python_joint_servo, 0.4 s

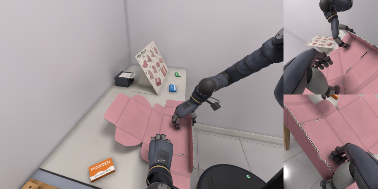R joints 27 28 -54 119 22 -87 39, 418 -55 23, -14 -5 -99, 91 39 -15, 57, tips 16 10 125, 21 82 126, 4 83 125, -12 80 122, -27 82 109. L joints 20 35 -17 89 102 -73 -89, 509 160 72, 25 -49 -83, 9 87 -49, 57, tips 13 -10 124, 21 -82 125, 4 -83 125, -13 -83 122, -28 -85 109. Torso joints 684. Base. Camera 474 461 543, 25 -79 -56, -96 -28 -4
right.servo_j([0.480, 0.483, -0.950, 2.081, 0.391, -1.516, 0.679])
right.gripper.move(0.057)
right.move_thumb(0.016, 0.010, 0.125)
right.move_index(0.021, 0.082, 0.126)
right.move_middle(0.004, 0.083, 0.125)
right.move_ring(-0.012, 0.080, 0.122)
right.move_little(-0.027, 0.082, 0.109)
left.servo_j([0.347, 0.605, -0.297, 1.558, 1.778, -1.269, -1.550])
left.gripper.move(0.057)
left.move_thumb(0.013, -0.010, 0.124)
left.move_index(0.021, -0.082, 0.125)
left.move_middle(0.004, -0.083, 0.125)
left.move_ring(-0.013, -0.083, 0.122)
left.move_little(-0.028, -0.085, 0.109)
torso.move(0.684)
base.move(0.000, 0.000, 0.000)

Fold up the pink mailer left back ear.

right.servo_j([0.478, 0.480, -0.956, 2.060, 0.399, -1.518, 0.673])
right.gripper.move(0.051)
right.move_thumb(0.015, 0.013, 0.125)
right.move_index(0.021, 0.078, 0.126)
right.move_middle(0.004, 0.079, 0.125)
right.move_ring(-0.013, 0.076, 0.122)
right.move_little(-0.027, 0.078, 0.109)
left.servo_j([0.371, 0.518, -0.229, 1.332, 1.878, -1.353, -1.991])
left.move_thumb(0.015, -0.011, 0.124)
left.move_index(0.021, -0.083, 0.126)
left.move_ring(-0.013, -0.084, 0.121)
